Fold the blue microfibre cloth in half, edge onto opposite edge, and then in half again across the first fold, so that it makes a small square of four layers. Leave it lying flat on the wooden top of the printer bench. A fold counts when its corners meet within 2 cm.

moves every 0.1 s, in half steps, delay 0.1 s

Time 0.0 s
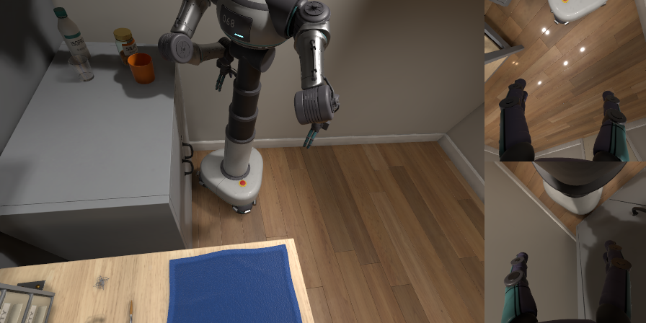C555 R499665468499599514446511416083t500450596i508549597m492549597e460606426 L586664395506600492558503581083t500550596i508451597m492451597e555594359

hold
R483500494497500501500t500504500i500496500m500496500 L491496482498496504500t500496500i500504500m500504500
R457500483495500502500t500507500i500493500m500493500 L477488455496488507500t500493500i500507500m500507500
R443500475495500502500t500510500i500490500m500490500 L469484436497482510500t500490500i500510500m500510500
R442498467495498502500t500508500i500495500m500495500 L465482430497480512500t500490500i500510500m500510500
R449494455492498503500t500511502i500492502m500492502 L463480426496480513500t500491500i500510500m500510500
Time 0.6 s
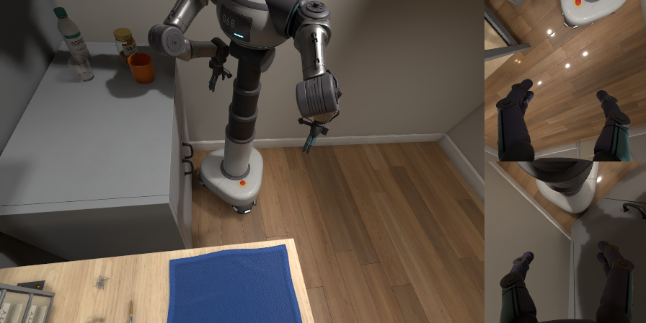C555 R490665464497599511446508416070t500459596i508540597m492540597e454600426 L581662384501600491550507587070t500541596i508460597m492460597e553585356

R459492438488498505500t500497500i500500499m500500499 L463478422496478513500t500493500i500511500m500511500
R469490422488498505500t500498499i500497499m500497499 L461478416493476514500t500494500i500511500m500511500
R476488413488498505500t500500499 L460476414493474514500t500495500i500504500m500504500
R480484408487498505500t500503499i500496500m500496500 L460474414495474515500t500494500i500504500m500504500
R483480407486498506500t500504500i500496500m500496500 L459474415494474517500i500500499m500500499
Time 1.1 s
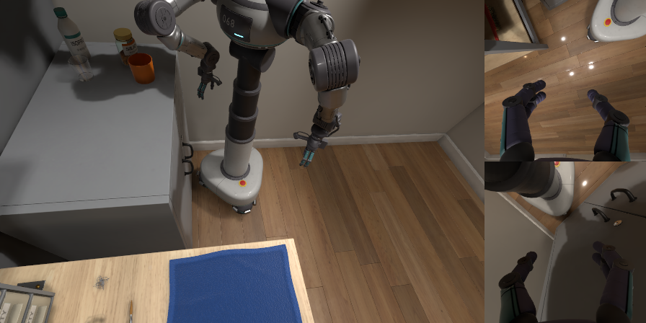C555 R480663444493600501448497415063t500462597i508536597m492536597e450583422 L570656362491598485528517595047t500531597i508473597m492473597e553565356

R487472409486498506500t500504500e514438489 L460472418494474517500t500493499i500510498m500510498e518472509
R494464412484498506500 L464470420495474515500t500503500i500502500m500502500e536462513
R500456413484498506500t500503500 L466468423495474515500t500501499
R506448416483498507500t500513499i500489499m500489499 L469466427494474517500t500497499i500500501m500500501
R507444417483498507500t500527495i500477497m500477497 L471466428495474515500t500497500i500499500m500499500
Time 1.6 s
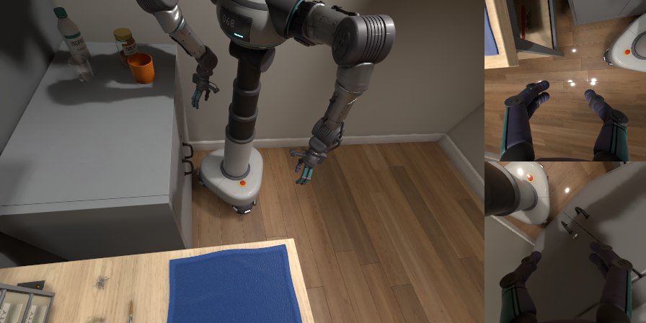C555 R478653419487598486450482415053t500467596i508532597m492532597e454565419 L560648340481595476501525597041t500528596i508476597m492476597e563553359

R507446417484498506500t500498500i500502500m500502500 L468466429495474515500t500498500
R507446417484498506500t500490501i500508501m500508501e521454508 L468464429493474514500
R507446417483498507500t500485501i500512501m500512501e511464510 L470464430493476514500
R506448420483498507500e516468508 L472466430495476515500
R508450424483496507500e508480506 L473466433494474517500
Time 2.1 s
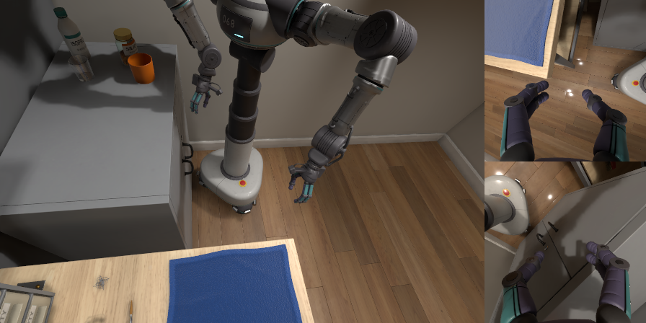C555 R480638396482594471453466419049t500469596i508530597m492530597e462551420 L551638320475590465474528592038t500525596i508476597m492476597e576553362

R514456435480490504500e496492505 L477468442495476515500
R514464449477484502500e494496504 L481470453495482511500
R516472459472480502500 L485472462496484509500
R520474463472478502500 L488472465497484510500
R521476466473478500500 L488470465497484510500
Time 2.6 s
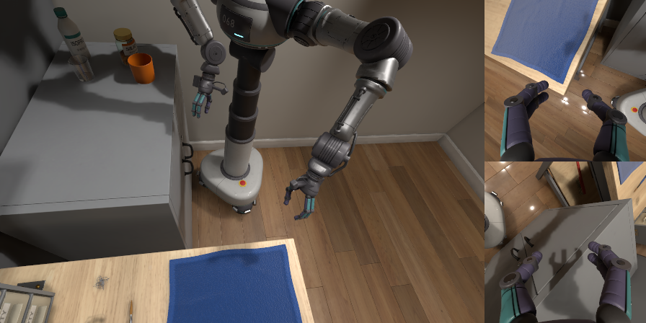C555 R484628381484585450465447423052t500467596i508531597m492531597e462548421 L546630306472586457454527584038t500525596i508476597m492476597e577556362

R518476467473478500500 L488472465496484509500
R518476467474478503500 L488472465495484511500
R521476466474478503500 L488472465495484511500
R521476466472478502500 L489472468496484509500
R519476469473478500500 L489472468496484509500
